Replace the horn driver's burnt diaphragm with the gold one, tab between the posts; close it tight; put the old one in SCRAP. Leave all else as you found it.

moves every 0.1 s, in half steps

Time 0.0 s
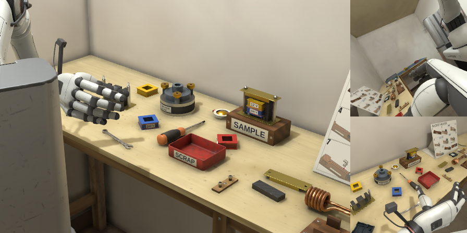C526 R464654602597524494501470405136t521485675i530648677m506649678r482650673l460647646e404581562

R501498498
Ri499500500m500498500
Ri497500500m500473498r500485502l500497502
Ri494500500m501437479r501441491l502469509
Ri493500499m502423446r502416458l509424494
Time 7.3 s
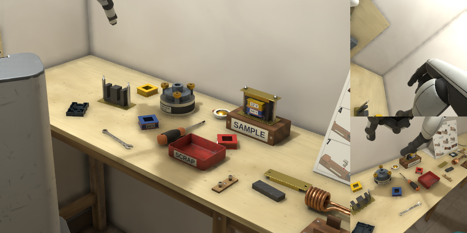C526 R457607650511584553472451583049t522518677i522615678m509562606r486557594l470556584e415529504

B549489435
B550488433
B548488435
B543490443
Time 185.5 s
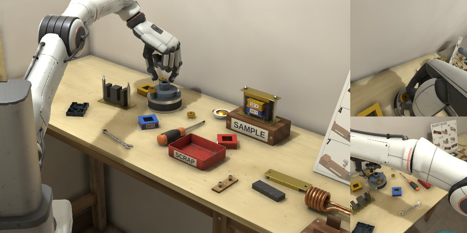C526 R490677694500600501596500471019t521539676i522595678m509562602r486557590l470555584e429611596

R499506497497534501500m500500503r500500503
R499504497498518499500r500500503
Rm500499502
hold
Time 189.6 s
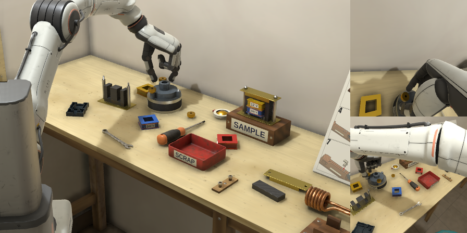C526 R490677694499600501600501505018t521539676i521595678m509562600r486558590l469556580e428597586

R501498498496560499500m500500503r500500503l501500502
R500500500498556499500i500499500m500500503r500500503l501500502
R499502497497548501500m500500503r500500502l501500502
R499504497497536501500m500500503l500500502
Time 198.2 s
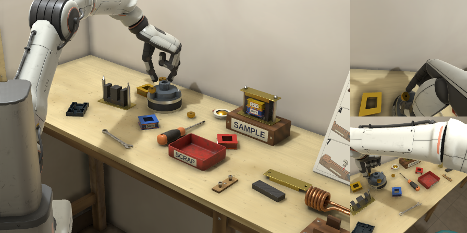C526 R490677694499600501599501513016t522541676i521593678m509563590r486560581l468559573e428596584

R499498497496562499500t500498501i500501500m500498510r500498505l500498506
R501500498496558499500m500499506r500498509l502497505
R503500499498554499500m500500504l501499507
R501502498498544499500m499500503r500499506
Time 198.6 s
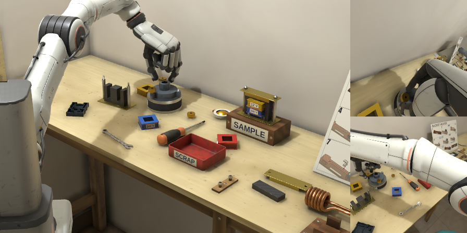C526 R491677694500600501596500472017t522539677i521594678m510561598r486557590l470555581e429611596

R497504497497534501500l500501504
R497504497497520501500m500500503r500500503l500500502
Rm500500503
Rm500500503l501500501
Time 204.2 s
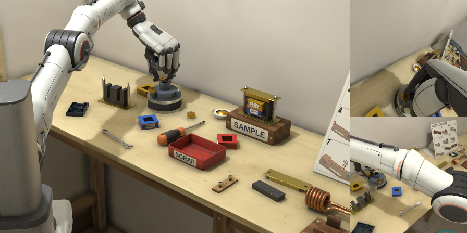C526 R490678694500600500592500462011t521543677i522587679m509562606r486557594l470556584e431622602

R501498498500484500500t500507498i501493497m500500497r500500498l500500498
R499498497501470498500t501513497i502490496m500499495r500500496l501500496
R499496497501456498500t501514497i502489497r500500496
R496496499503446499500t501513497m500500495r500500496l501501496
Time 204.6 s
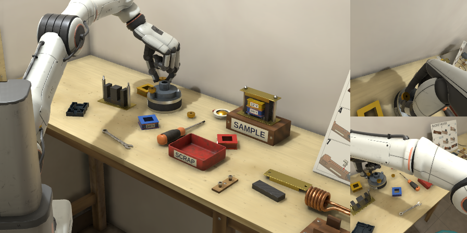C526 R490678694500600499599500487008t522545676i522586678m509561601r486557590l470556581e429609596

R497496497503440499500m500500495r500500496l501501496
R499496497502430501500r500501496
R499496497502424501500t500510497i502488496m500500496r500501496l500501497
R499496497504424499500m500500496r500501496l500501497
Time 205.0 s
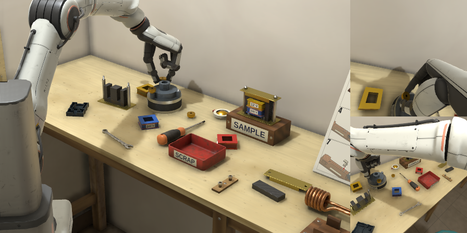C526 R490678694500600498592501539007t522546676i522587678m510562596r486558585l470557576e429594582

R497496497504426501500
R497494497504432501500m500500496r500501496l500501497
R499492497504446499500
R499488497504460501500m500501497r499501497
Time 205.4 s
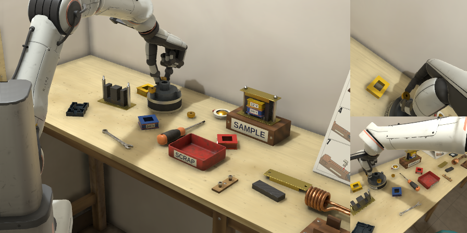C526 R490678694501600499565500576007t522546676i522588678m510562591r486558581l469559573e431588574

R499488497504466501500
R499488497504474501500m500502498r499502499l500501499
R499488497502486501500
hold
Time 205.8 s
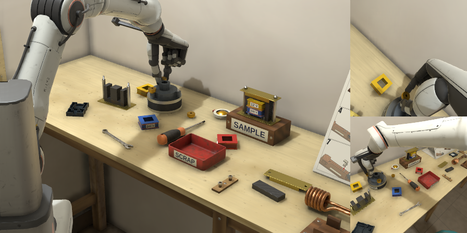C526 R490678694500600499552500585008t522546676i522588678m510564589r485560580l469560572e433588572

hold
R497492497502508501500t499507498i501489497
R496496499502518501500t500503499i501496499
R496496499499534502500t500499500i500501500
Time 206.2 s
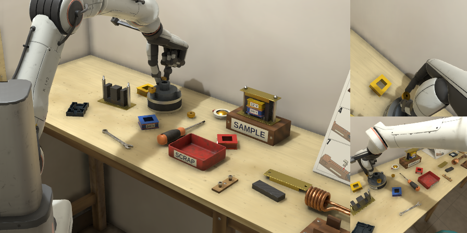C526 R490678694500600500560500580009t521546676i522589679m510564589r485560580l469560572e432588573

R499496497499548502500t501499500i500501500
R499494497500556500500t501498500i500501500
R499494497499560497500t501497500i500501499
R498496499499562497500t501496500i500503499
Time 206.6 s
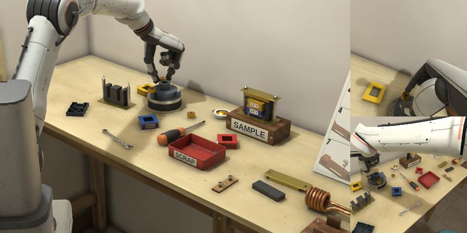C526 R490677694499600501588500548013t522543676i522591678m510564589r485560580l469560572e429590577

R500498500498564499500t500497500
R501498498498566499500i500503500m500499503r500499502l500499502
R500500500498564499500t499499500i499501500m500499508r501496504l499499502
R498500499498562499500t499498500m499499508r501498508l500497507
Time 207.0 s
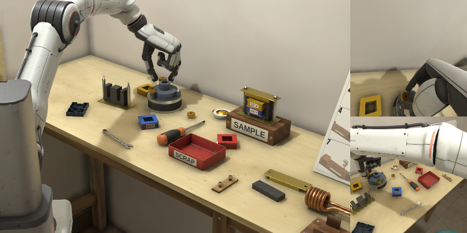C526 R490677694500600501600500501016t522541676i522594678m510563594r486557583l468559574e428598587

R499500497496560499500t499498501m499501507l502496506
R501500498496554501500m499502505r500500505l502498507
R501502498497544501500m500500503r499500503l501499506
R499504497497532501500m500500503r499500503l500501504
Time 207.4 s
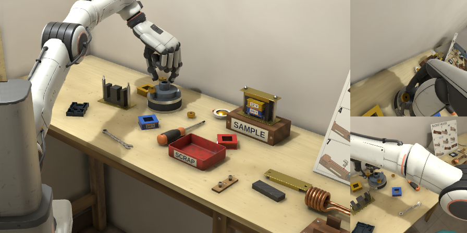C526 R491677694500600501594500465019t521539677i522594678m509563600r486557590l469555583e430616599

R497502497498518499500m500500503r500500503l500500503
Rm500500503r500500503l501500501
Rr500500503
Rm500499502
Rt500503500i500499500m500499503r500500501
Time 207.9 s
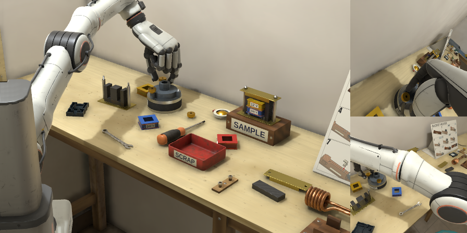C526 R490678694500600500592500460018t521539677i522594678m509563603r486557594l470556585e431623603

Rt500506500i500496500
hold
R499500497502498501500t500505500i500496500
Rt500500499i500496500
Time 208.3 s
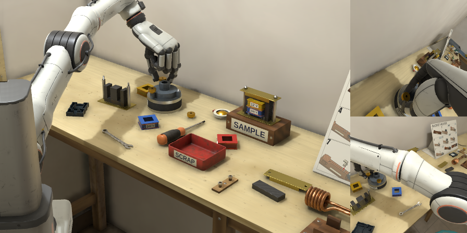C526 R490678694500600500592500461012t521544677i522591678m509562606r486557594l470556585e430622602

R501496496500498500500i500496500
R501498498500496500500i500495500
R501498498500484500500i500495500
R499496497500470500500t500501500i500499500
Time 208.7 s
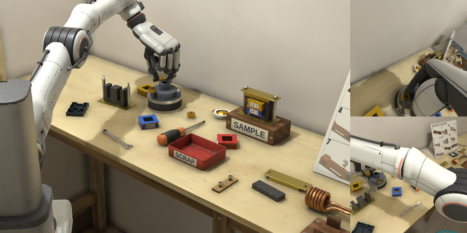C526 R491678694500600500594500466011t521542676i522587678m509562606r486557594l470556585e430618600

R499496497500456500500t501506499i501495498m500500498r500500498l500500498
R496496499503446499500t501511498i502491497m500499495r500500496l500500496
R496496499503440499500t501512497i502489496r500500496l501501496
R497496497503430499500t500512497i502489497m500500495r500500496l501501496
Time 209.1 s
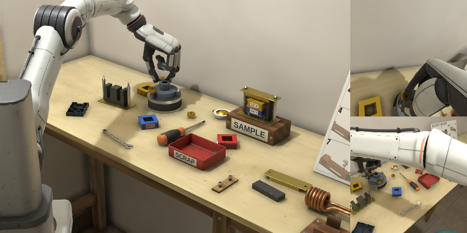C526 R491678694500600499600500505008t522545676i522586678m509561602r486557590l470556581e428601589

R498496499504422501500i502488496m500500495r500500496l501501496
R497494497504420501500r500500496
R497496497504424499500m500500496r500501496l500501497
R496494499504434499500m500500496r500501496l500501497
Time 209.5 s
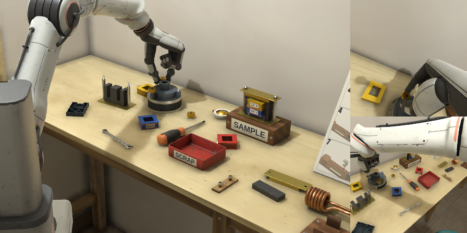C526 R490678694500600499581501559007t522546676i523587678m509562597r486557585l470557577e430590577

R499490497504448501500
R499488497504460501500t500509498m500500496r499501496l500501497
R497488497502466501500
R497488497502474501500i502486496m500501497r499502498l500501498
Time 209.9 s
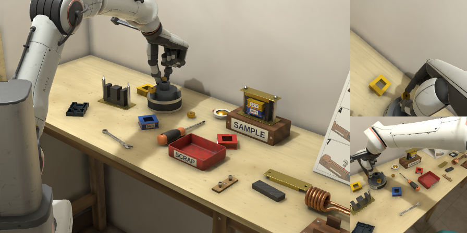C526 R490678694500600499557501582007t522546676i522588678m510562592r486558581l469559573e432588573

hold
Rt500508498m500502498r500502499
R496488499
hold
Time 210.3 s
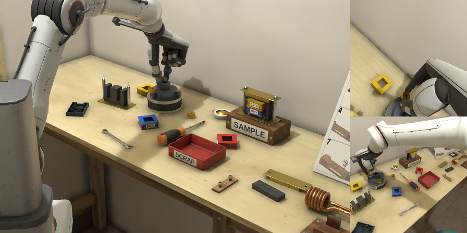C526 R490678694500600499553501585008t522546676i522588678m510564589r486560580l469559572e433588572

R496492499502504501500t500504499i501493498
R496496499502512501500t500501500i500501500m500499501r500499500
R497498497500524500500t500499500
R496496499500540500500t501498500i500502500
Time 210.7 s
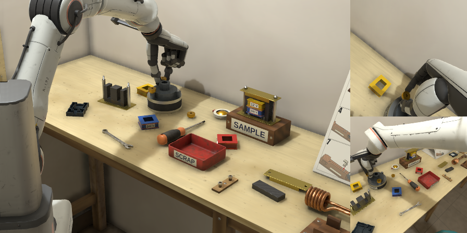C526 R490678694499600500564500577010t521545676i522591679m510563590r486559580l469559572e432588573

R498496499500550500500t501497500i500501500
R498496499498558499500i500502500
R501496498498562499500t499496500i499504499m500500503r500500504l501498504
R500496500499564497500t499496500i499503499m500496506r500499505l500498504
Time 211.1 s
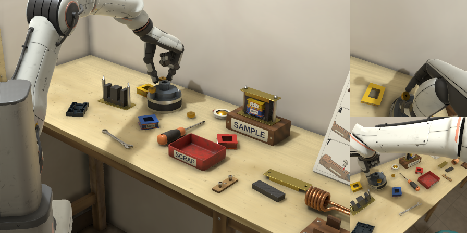C526 R490677694499600501591501542016t522541676i522594678m510563592r486559582l469558574e429590578

R498496499498564499500m499499510l501497505
R498498499498564499500m499500506r500498508l501498507
R501500498496564499500m500500504r500499507l501500505
R501500498496562499500i500499500m500500503r500499506l500500504
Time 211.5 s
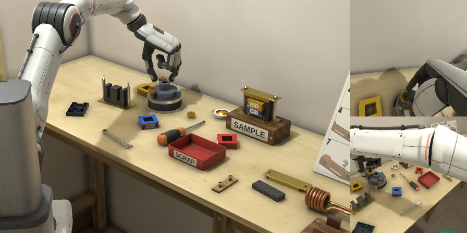C526 R490677694500600501600500496017t521539676i522595678m509561600r486557591l470556582e428600588

R499500497498558499500m500502505r500500503l500500503
R499500497497550501500m499502505r500500502
R498504499497538501500m500500503
R498506499497524501500m500500502
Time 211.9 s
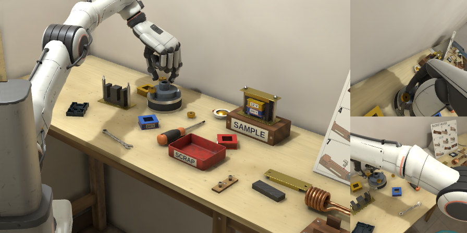C526 R491677694500600501593500463018t521539676i522595678m509562605r486557593l469556584e430618600

R497504497497510501500m500500501
hold
hold
hold
Rt500504500i500496500
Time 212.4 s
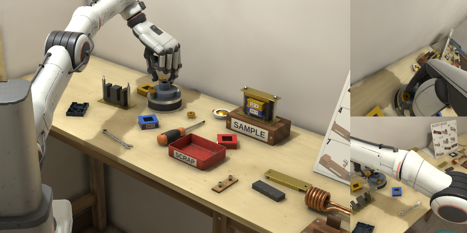C526 R490678694499600500592500461018t521539676i522595678m509562605r486557593l469556584e431622603

R499496497
Rt500504500i500496500
R499498497501498498500t500503500i500496500
Rt500499500i500496500
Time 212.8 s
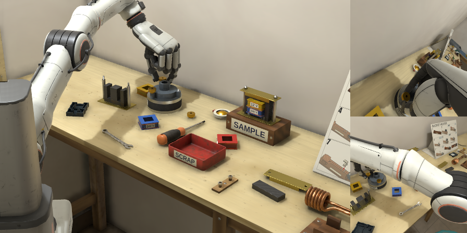C526 R490678694500600500592500462011t521543677i522590678m509562605r486557593l469556584e430622602

R499496497500496500500i500496500
R501498498500484500500i500495500
R501498498500468500500t500501500i500499500
R499496497502454501500t500506499i500496498m500500499r500500499l501500499
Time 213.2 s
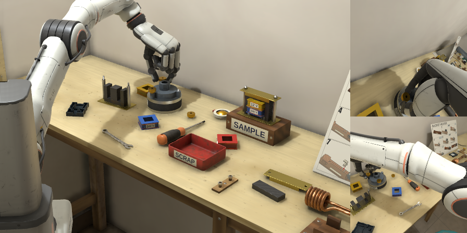C526 R491678694500600499597500478012t521542677i522587678m509562605r486557593l469556584e430614598

R497496497502444501500t501511498i501492497m500499495r500500496l501501496
R497496497503438499500t501512497i502489496
R496494499503430499500i502489497m500500495r500500496l501501496
R498494499504424499500i502488497m500500495r500500496l501501497
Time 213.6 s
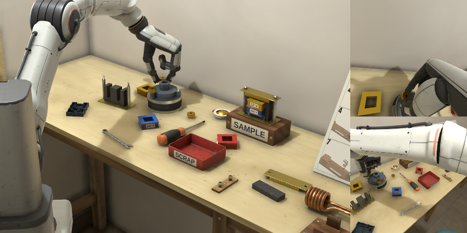C526 R490678694500600498596501527008t522545676i522587678m509562600r486557589l470557580e428597585

R499494497504424499500t499510498r500500496l501501497
R497494497504426501500m500500496r500501496l500501497
R497494497504434501500m500500496r499501496l500501497
R499492497504450499500
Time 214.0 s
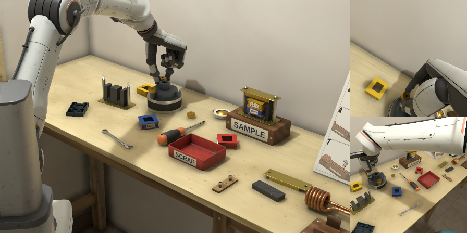C526 R490678694500600499570501571008t521546676i522587678m509562595r486558584l470558576e431589575

R499490497504460501500t501509497m500500496r499501496l500501497
R499492497502466501500i502487496m500501496l500501497
R499492497502474501500
Rm500501497r500502498
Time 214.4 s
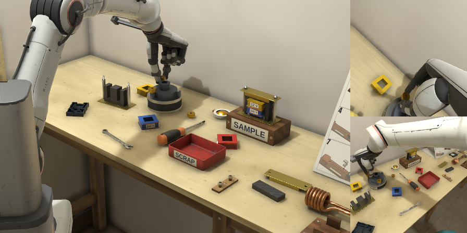C526 R490677694500600499552500585009t521544676i523586678m509563590r486559580l469559573e433588572

hold
hold
R499478497
R500456494
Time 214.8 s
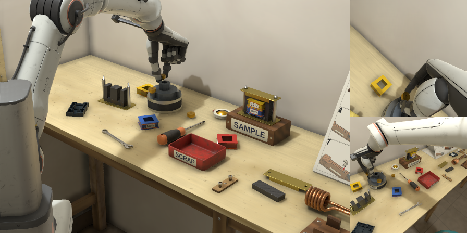C526 R490674694500600500552500585009t521544676i523586678m509563589r486560580l469559572e433587572

R505442478500496500500
R509444457500490500500
R517462428500482500500
R521486406500478500500
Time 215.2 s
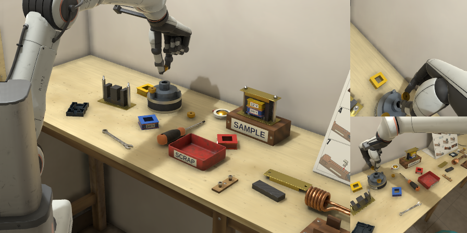C526 R493665682501600500544500590009t521544676i523586678m509563589r486560579l469559572e432582564

R524500397499476502500
R526500397499476502500
R526500397497476501500
R523504400497476501500
